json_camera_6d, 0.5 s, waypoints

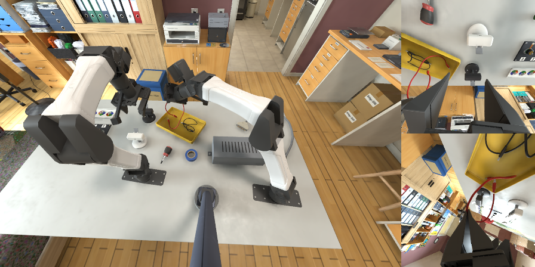R -113 -166 654, -61 -2 79, -3 100 0, 2. L -288 -88 586, -4 33 94, -98 -20 3, 75. Camera 633, 0 -56 -83
{"right": {"position": [-0.113, -0.166, 0.654], "rotation": [0.794, 0.027, 0.607, -0.034, 0.999, 0.000], "gripper": 0.002}, "left": {"position": [-0.288, -0.088, 0.586], "rotation": [-0.200, 0.924, -0.326, -0.979, -0.201, 0.030], "gripper": 0.075}}

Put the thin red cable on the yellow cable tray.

{"right": {"position": [-0.107, -0.107, 0.752], "rotation": [0.877, 0.042, 0.479, 0.035, 0.988, -0.152], "gripper": 0.000}, "left": {"position": [-0.288, -0.088, 0.585], "rotation": [-0.199, 0.927, -0.319, -0.979, -0.200, 0.030], "gripper": 0.075}}
